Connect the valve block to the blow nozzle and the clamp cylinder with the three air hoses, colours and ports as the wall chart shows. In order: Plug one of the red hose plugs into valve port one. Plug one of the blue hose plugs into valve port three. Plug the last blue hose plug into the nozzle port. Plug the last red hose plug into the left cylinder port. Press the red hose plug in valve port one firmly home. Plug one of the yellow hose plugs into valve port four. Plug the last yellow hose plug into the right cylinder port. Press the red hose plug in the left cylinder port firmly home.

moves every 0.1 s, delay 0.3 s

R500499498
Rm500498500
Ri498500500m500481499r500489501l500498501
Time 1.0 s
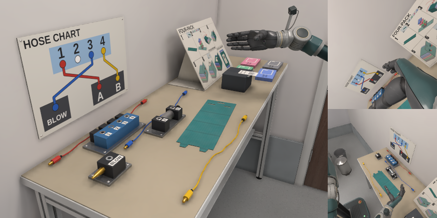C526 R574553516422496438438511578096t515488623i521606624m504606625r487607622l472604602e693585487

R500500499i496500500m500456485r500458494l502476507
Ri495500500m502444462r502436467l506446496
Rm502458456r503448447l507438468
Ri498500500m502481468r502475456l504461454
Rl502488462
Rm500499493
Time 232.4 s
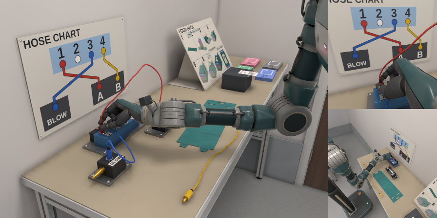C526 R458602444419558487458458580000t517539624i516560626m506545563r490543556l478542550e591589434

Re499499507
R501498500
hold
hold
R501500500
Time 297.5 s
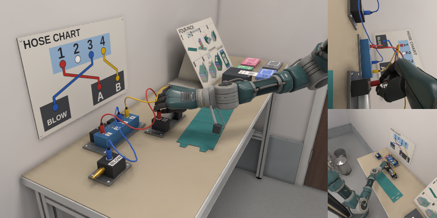C526 R501602468439556556421456458004t515533624i516561625m506544574r490540566l479539559e627572478

R504503497t502510497i502489497m500500497r500500497l501501497
R504505497500500501500t502513496i502486495m500500497
R503507499499500502500t503516494i503481493m500500497r500500497l500500498
R503507499t504519493i504478491m500500497r500500497l500500498
Rt504521491i505475489m500500497l500500498
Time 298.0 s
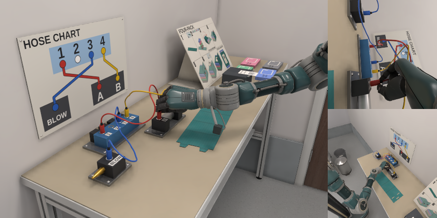C526 R501602468438555556422455458000t514538623i516559625m506544570r490540562l479540555e628573477

Rt505523490i506472487m500500497r500501497l500501498
Rt505524489i506471486m500500497l500501498
R502506498
R503508497m500501498r500501499l500501499
R503511496i506470486
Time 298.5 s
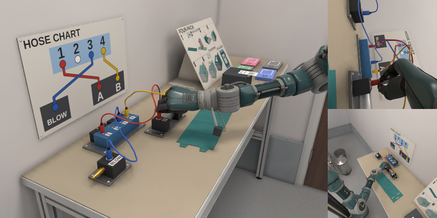C526 R501603468437554556423452458000t513541623i516560625m506544565r490541558l479540552e629574475

R504513496
R504515496r499501499
R504515496
R504515496
R502515496
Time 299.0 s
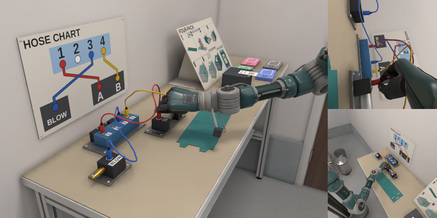C526 R501603468436553556423451458000t512542622i515562626m506545563r490542556l478542551e629575474

R501515497
R501515496
R501515495
hold
hold
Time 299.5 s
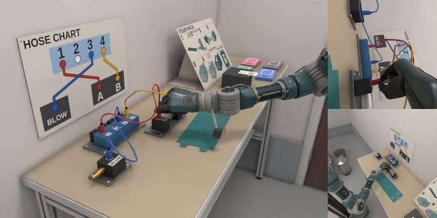C526 R501603468436552556424451458000t512544622i515563626m506545563r490542556l478542551e630576473

R500510495
R499506496e497495508
R499501496
R498497496
R498496496
R499497497500500499500
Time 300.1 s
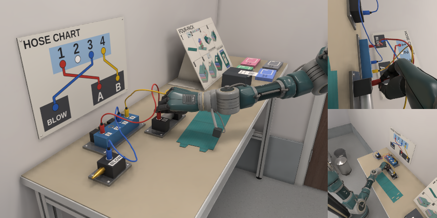C526 R501603468436553556423452458000t512543622i515561626m506545563r490542556l478542551e629575474

Rt506525488i506471486r500501500
hold
hold
R501500496
R501502496
Rt506517493i504480491m500500502r500499502l500499501
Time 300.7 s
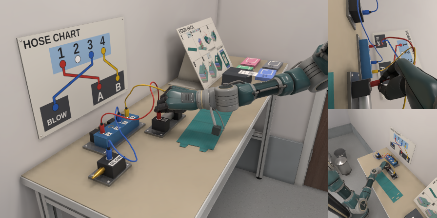C526 R500602468438555556422453459000t512540623i516557625m506545563r490543556l478542551e627574476

R501502497t504501499i501495497m500499504r500498506l500499503
Rt503490502i499506500m500497508r500498505l501497506
Rt503488501i498508500m500499509r500499507l501498507
Rt503488501i498508500r500499505
Ri499505500
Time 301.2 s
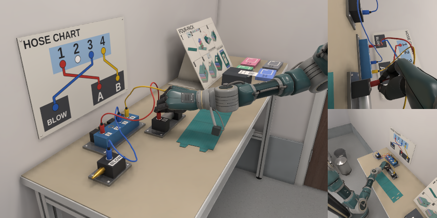C526 R500602468437554556422453459000t513539623i517558625m506545565r490542558l478541552e628574476

Rt500499500i499501500m500500502r500500502
Ri500499500
R500496498501500499500
R501493496502500496500
R502489491505500491500
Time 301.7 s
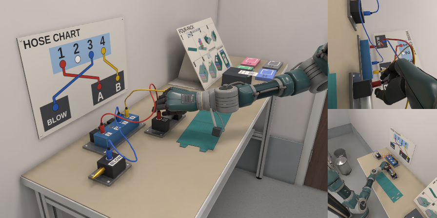C526 R500603467437555556422453458014t515526624i515567625m507544574r490540566l479539559e628574475

R505487484508500486500t500497500i500502500
R509482476509500483500
R511481473508500483500t500498500
R509486480505500489500
hold
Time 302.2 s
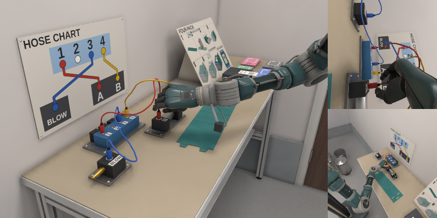C526 R502599464444558560417465456012t515527624i515566625m507543574r490540566l479539559e623570481

hold
R500500500
hold
hold
R511498490499500498500
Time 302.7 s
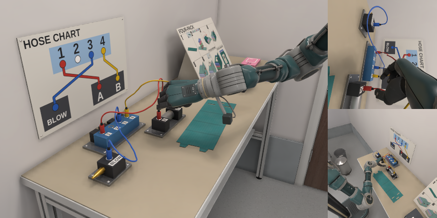C526 R505594457453561564413483454015t515525624i515568625m507543575r490540566l479539559e617567484

R522496481499501496500
R531492474498502494500e506501499
R534486472498502493500t500497500i500504500
R534478474497503492500t500495500i500506500
R532471478497503491500t500497500i500503500
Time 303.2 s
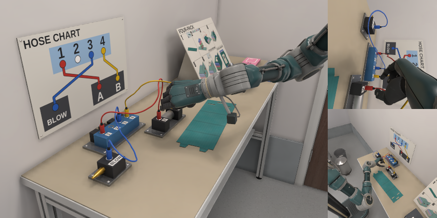C526 R510594454455563564412485454015t515525624i515568625m507543575r490540566l479539559e619567483

R526467484497503491500t500493500i500506500
R520467489498503493500t500497500i500502500
R515471492498503494500t500492500i500508500
R511476494499502496500t500491500i500509500
R506486497
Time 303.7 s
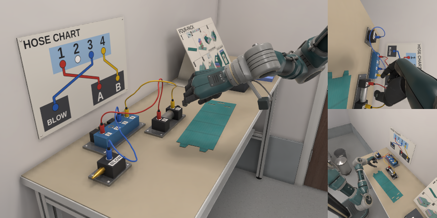C526 R527583443467571562409495458022t515521624i515573625m507543575r490540566l479539559e618569482

R502495498500500499500t500495500
hold
hold
hold
hold
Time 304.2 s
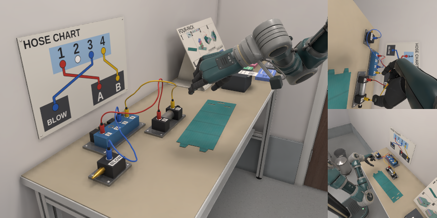C526 R532573441473574562408500460038t515510624i515584625m507543575r490540566l479539559e612569480

hold
hold
hold
hold
hold
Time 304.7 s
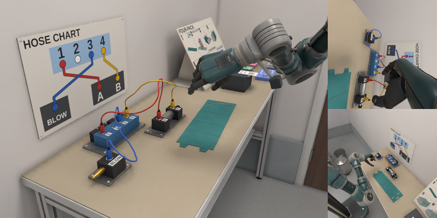C526 R532573441473574562408500460039t515510624i515584625m507543575r490540566l479539559e612569480

hold
hold
hold
hold
hold
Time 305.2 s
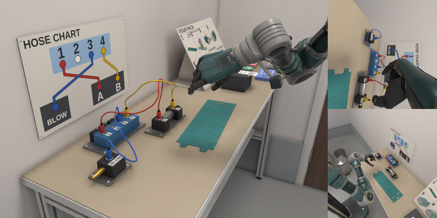C526 R532573441473574562408500460039t515510624i515584625m507543575r490540566l479539559e612569480

done
